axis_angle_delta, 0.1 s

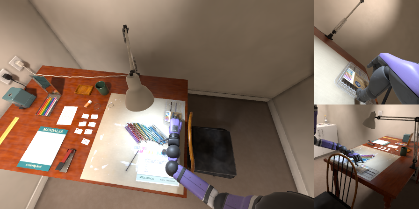R 144 -362 54, -2 -64 -77, 0 -77 64, 41, tips 15 8 122, 15 92 122, 6 37 87, -9 31 78, -18 33 70. Base. Camera 209 -63 826, 7 -46 -89, -99 -14 0

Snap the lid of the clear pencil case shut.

position: 0.0 0.0 -1.2; rotation: -0.74 0.67 0.00 0.2; gripper: 4.9; thumb: 0.1 -0.8 0.0; index: 0.0 0.0 0.1; middle: 0.0 0.0 0.0; ring: 0.0 0.0 -0.1; little: 0.0 0.0 0.1
base: 0.0 0.0 0.0
